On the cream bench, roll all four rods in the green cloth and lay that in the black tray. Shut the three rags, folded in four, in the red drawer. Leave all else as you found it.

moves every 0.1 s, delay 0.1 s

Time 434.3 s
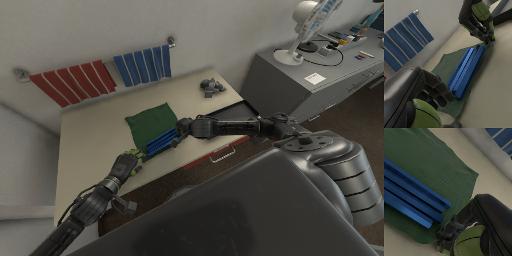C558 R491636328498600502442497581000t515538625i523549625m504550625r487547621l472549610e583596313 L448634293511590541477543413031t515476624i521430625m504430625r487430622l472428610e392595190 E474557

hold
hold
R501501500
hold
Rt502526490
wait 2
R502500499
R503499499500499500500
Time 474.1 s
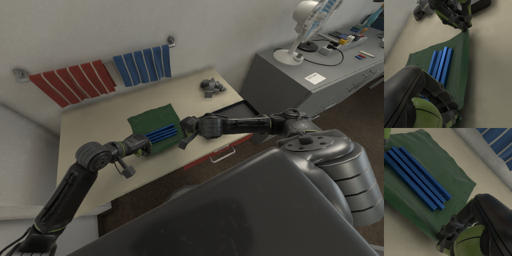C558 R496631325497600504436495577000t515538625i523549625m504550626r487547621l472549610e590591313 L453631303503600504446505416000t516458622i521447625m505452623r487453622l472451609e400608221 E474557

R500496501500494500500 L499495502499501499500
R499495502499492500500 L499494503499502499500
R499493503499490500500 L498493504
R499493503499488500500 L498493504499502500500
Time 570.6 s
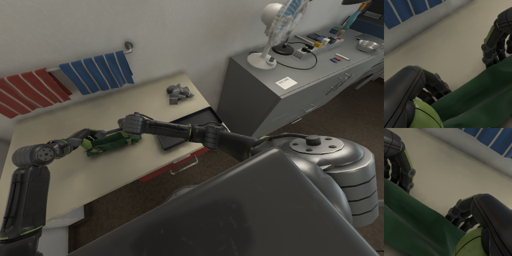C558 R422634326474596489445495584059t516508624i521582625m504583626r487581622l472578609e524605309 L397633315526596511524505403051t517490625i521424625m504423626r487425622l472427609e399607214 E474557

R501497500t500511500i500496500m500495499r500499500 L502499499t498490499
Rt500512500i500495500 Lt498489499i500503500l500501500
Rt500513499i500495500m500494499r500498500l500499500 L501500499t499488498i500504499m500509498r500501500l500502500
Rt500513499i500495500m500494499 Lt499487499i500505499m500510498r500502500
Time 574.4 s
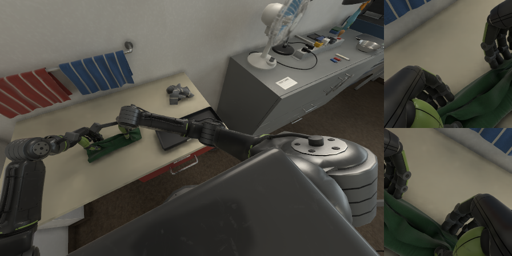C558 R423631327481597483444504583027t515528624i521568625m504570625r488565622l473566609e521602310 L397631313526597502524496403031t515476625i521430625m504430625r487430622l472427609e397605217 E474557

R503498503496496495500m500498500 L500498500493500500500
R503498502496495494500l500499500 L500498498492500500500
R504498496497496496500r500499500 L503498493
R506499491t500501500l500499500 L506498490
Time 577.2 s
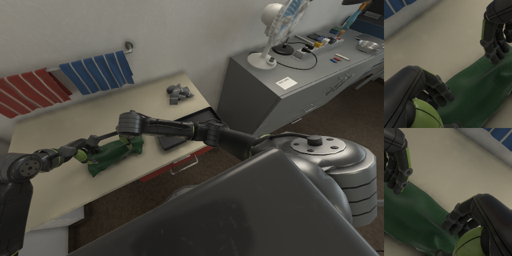C558 R432625311488597480439509579031t515524624i521570625m504570625r488570622l473572609e525603311 L405625296524597497524491403031t515476625i521430625m504430625r487430622l472427609e396603204 E474557

R504502494498500498500 L504501495497500500500
R505503493498500498500 L504503493496500499500
R504505493497500498500 L504507493497500499500
R504508493497500498500 L504509495497500499500
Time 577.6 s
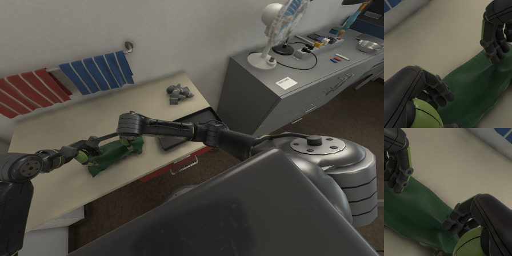C558 R433626309490597477439513578031t515524624i521570625m504570625r488571622l473572609e525604310 L406626294525597493524486404031t515476625i521430625m504430625r487430622l472427609e395602204 E474557

R503511496 L502510497
R501511499 L501510500
R499507505 L499507505
R497502509 L497502509
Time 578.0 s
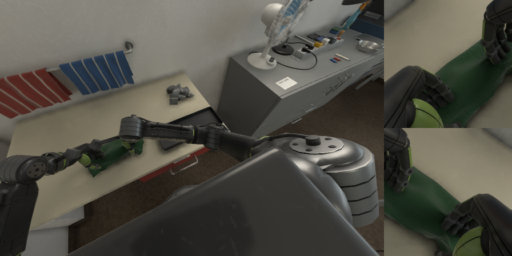C558 R434631307492596474440516578031t515524624i521570625m504569625r488571622l473572609e525606308 L407631293526596490524483404031t515476625i521430625m504430625r487430622l472427609e396603202 E474557

R496502511 L495500512
R496502512m499503501 L495499512
R496502513 L495499512m501499501
R496501512r499502501 L495499511m501499501
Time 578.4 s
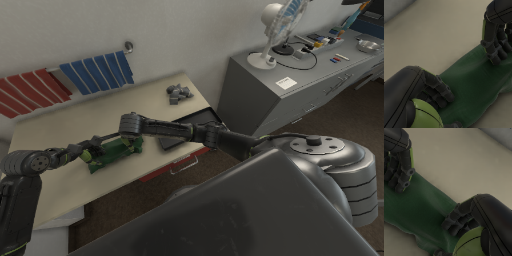C558 R432631312492596475439515578030t515524624i521570625m504568624r488569621l473572609e524604310 L405631298526596490524484404031t515476625i521430625m504431625r487430621l472427609e396604207 E474557

R496502512m500504502r499503501 L495499511
R496502512m500504502r499503501 L496500511
R496502512 L496500511m500498501
R496502512m500505501r500504501 L495499512
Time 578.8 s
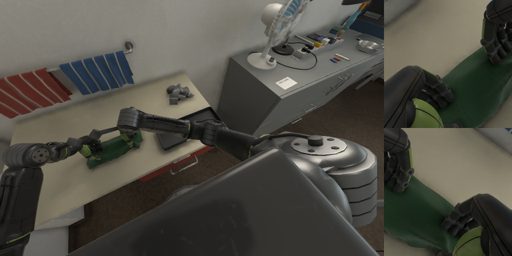C558 R429631317492596475439515578030t515524624i521570625m504568625r487569621l473572609e522602311 L402631303526596490524484404031t515476625i521430625m505431625r487430621l472427609e396604212 E474557

R496502512 L495500512m499497501
R496502512m499505502 L496500511r500499500
R496502511 L496500511
R496500511r500499500 L496499510
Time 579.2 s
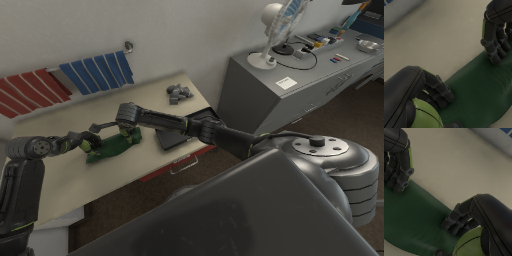C558 R427631322492596474439516578031t515524624i521570625m504570625r487572622l473572609e520600312 L399631308525596490524484404031t515476625i521430625m504431625r487430621l472427609e395603217 E474557

R497497509501500501500 L497495508502500501500
R499493506503500502500 L498492505504500501500
R501490502504500503500m500503501r500499500e503498505 L500488502505500501500
R501489499504500504500m501499499 L501488499505500502500m500501499
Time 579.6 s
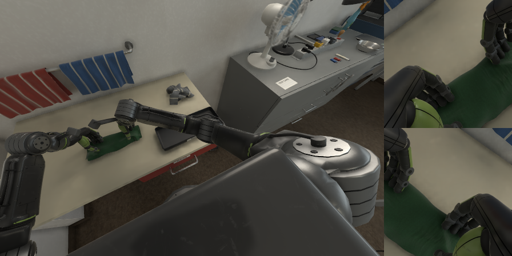C558 R425630326491597476439513578032t515524624i521570625m503573627r487571622l473572609e519599312 L398630312525597493524487404032t515476625i521430625m504428626r487429621l472427609e395603220 E474557

R502490498504500503500m501497499 L502490498505500502500
R502493499503500503500 L502493498504500501500
Lm500501500
R501498500
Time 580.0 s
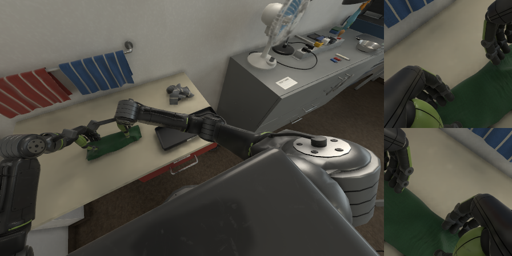C558 R425626326486597482439506579031t515524624i521570625m504571626r488571622l473572609e521599314 L398626312523597499524494403031t515476625i521430625m504430625r487429621l472427609e395603217 E474557

hold
hold
R502499497499500499500 L502499498
R503499496 L503499496499500500500
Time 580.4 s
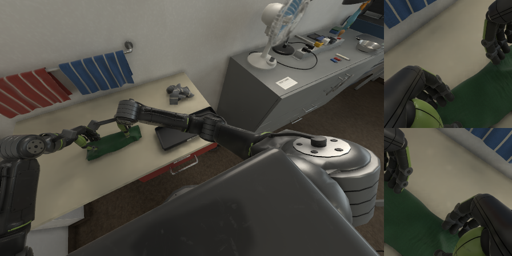C558 R425626326486597482439506579031t515524624i521570625m504571626r488571622l473572609e522599314 L398626312523597500524494403031t515476625i521430625m504430625r487429621l472427609e395603217 E474557

R504499494498500499500 L504499494497500499500
R505501492497500498500 L505500492496500499500
R505502490497500497500 L505501491496500499500
R505502489497500497500 L506503489496500499500
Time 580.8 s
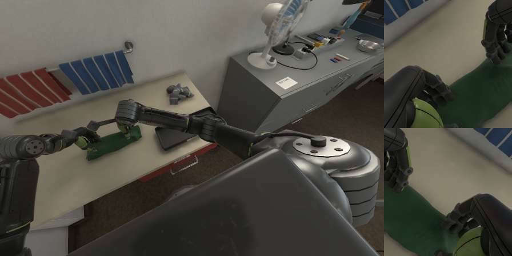C558 R426627324488597479439509579031t515524624i521570625m504571626r488571622l473572609e521599313 L399626309524597496524490403031t515476625i521430625m504430625r487429621l472427609e395603216 E474557

R506503489497500498500 L506504490496500499500
R506505490497500499500 L506505491
R505508494 L504507494498500500500
R502509498499500499500 L502509498
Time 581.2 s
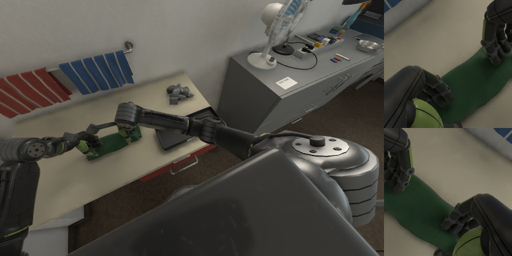C558 R428628319491596475439515578031t515524624i521570625m504571626r488571622l473572609e522601312 L401628305525596491524485404031t515476625i521430625m504430625r487429621l472427609e395603214 E474557

R499507504 L499506504
R497503508 L497502509
R496502511r500501500 L495499511
R496502512 L495499511
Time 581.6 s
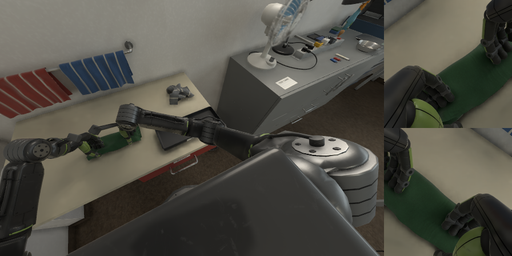C558 R427631320492596474439516578030t515524624i521570625m504568625r488569621l473572609e521601312 L400631306525596490524484404031t515476625i521430625m504430625r487429621l472427609e395603216 E474557

R496502512m499503501 L495499511
R496502512r499503501 L496499512m500498501
R496502511r499503501 L496500512
R496502511m499504501 L496499511
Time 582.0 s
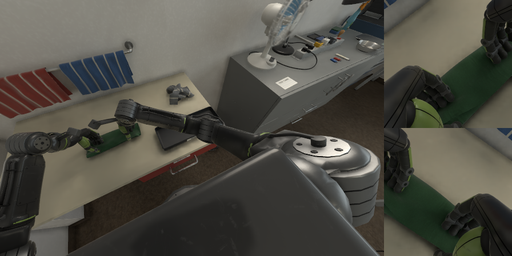C558 R425631325492596474439516578030t515524624i521570625m504568625r488569621l473572609e519598313 L398631311525596490524484404031t515476625i521430625m504431625r487430621l472427609e395603221 E474557

R497500511501500501500 L496497509502500500500m501499500
R497496509503500502500m500504501 L497495508504500501500r500500501
R499493507505501504500m500504502r501499500 L498492506506500502500
R499492504506500505500 L499491504507500502500
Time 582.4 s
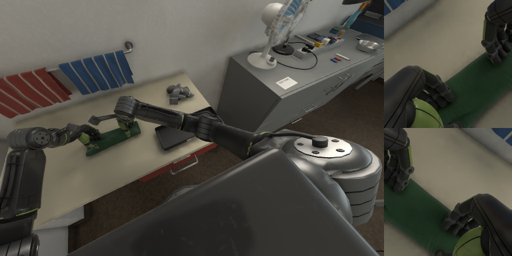C558 R423631330491597476439514578031t515524624i521570625m503570625r487571622l473572609e518597313 L396630316525597493524486404031t515476625i521430625m504430625r487429621l472427609e395602224 E474557

R500493502506500505500m500499500 L499493502507500502500m499500500
R500495502505500504500m501497499 L499496501506500502500
L500498500504500501500r500500499
R501498500501500501500
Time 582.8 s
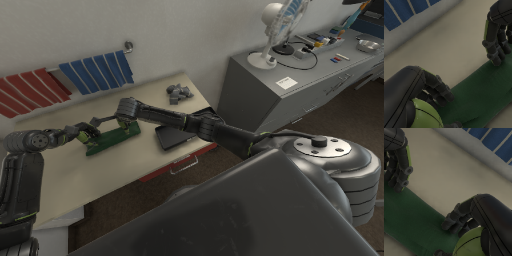C558 R422628332484597484439503579032t515524624i521570625m504572626r488570622l473572609e520598313 L395628318522598502524497403031t515476625i521430625m504430625r487430622l472427609e396603221 E474557

Rm500499500
R501499499
hold
hold
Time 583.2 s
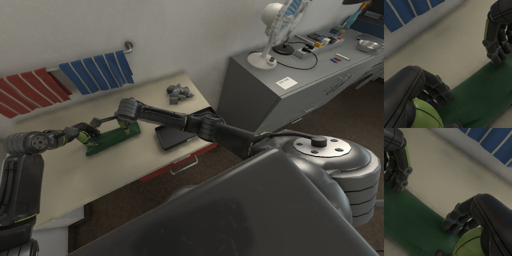C558 R422628332484597485439502579031t515524624i521570625m504570626r488570622l473572609e520598313 L395628318522597504524498403031t515476625i521430625m504430625r487430621l472427609e396603221 E474557

hold
hold
hold
hold
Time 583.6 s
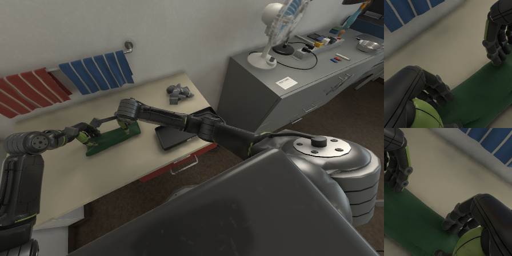C558 R422628332484597485439502579031t515524624i521570625m504570626r488570622l473572609e520598313 L395628318522597503524498403031t515476625i521430625m504430625r487430621l472427609e396603221 E474557

hold
hold
hold
hold
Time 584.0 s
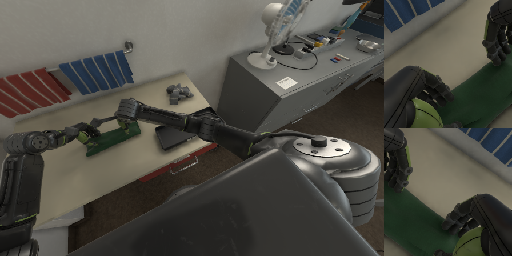C558 R422628332484597485439502579031t515524624i521570625m504570626r488570622l473572609e520598313 L395628318522597503524498403031t515476625i521430625m504430625r487430621l472427609e396603221 E474557

hold
hold
hold
hold
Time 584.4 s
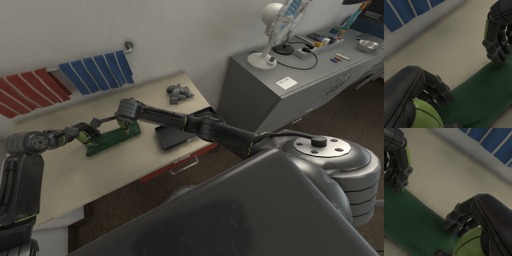C558 R422628332484597485439502579031t515524624i521570625m504570626r488570622l473572609e520598313 L395628318522597503524498403031t515476625i521430625m504430625r487430621l472427609e396603221 E474557

hold
hold
hold
hold
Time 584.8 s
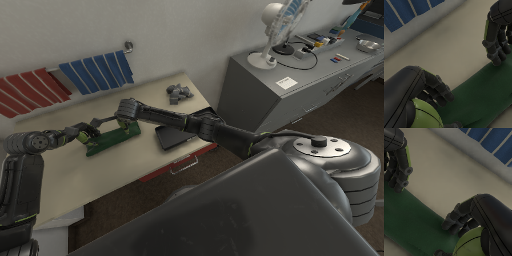C558 R422628332484597485439502579031t515524624i521570625m504570626r488570622l473572609e520598313 L395628318522597503524498403031t515476625i521430625m504430625r487430621l472427609e396603221 E474557

hold
hold
hold
hold
